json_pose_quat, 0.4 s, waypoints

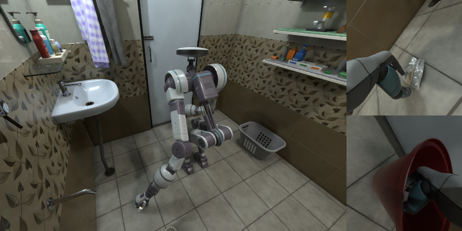R 636 -195 126, -34 -46 -82, 92 2 -40, 40, tips 21 28 153, 30 89 155, 6 88 154. L -184 659 44, -20 7 -98, -32 -95 0, 29, tips 21 -24 154, 21 -93 155, 9 -54 93. Base. Camera -782 667 1417, 72 -36 -59, -45 -90 1
{"right": {"position": [0.636, -0.195, 0.126], "rotation": [0.024, 0.632, 0.714, -0.299], "gripper": 0.040, "thumb": [0.021, 0.028, 0.153], "index": [0.030, 0.089, 0.155], "middle": [0.006, 0.088, 0.154]}, "left": {"position": [-0.184, 0.659, 0.044], "rotation": [0.017, -0.982, 0.159, 0.103], "gripper": 0.029, "thumb": [0.021, -0.024, 0.154], "index": [0.021, -0.093, 0.155], "middle": [0.009, -0.054, 0.093]}, "base": [0.000, 0.000, 0.000]}

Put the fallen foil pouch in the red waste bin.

{"right": {"position": [0.636, -0.195, 0.132]}, "left": {"thumb": [0.022, -0.023, 0.154]}}
